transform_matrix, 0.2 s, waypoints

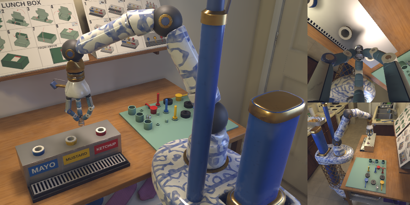R 404 323 209, 0 0 -100, 25 -97 0, 17, tips 0 -16 147, 15 9 146, -14 9 147. Base. Camera -550 630 790, 73 -49 -47, -54 -84 2
matrix: 0.968 0.252 0.001 0.404 0.252 -0.968 0.001 0.323 0.002 0.000 -1.000 0.209; gripper: 0.017; thumb: 0.000 -0.016 0.147; index: 0.015 0.009 0.146; middle: -0.014 0.009 0.147
base: 0.000 0.000 0.000

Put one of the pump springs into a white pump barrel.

matrix: 0.967 0.253 0.003 0.398 0.253 -0.967 0.007 0.377 0.005 -0.006 -1.000 0.217; gripper: 0.002; thumb: 0.000 -0.007 0.143; index: 0.006 0.004 0.141; middle: -0.005 0.002 0.142
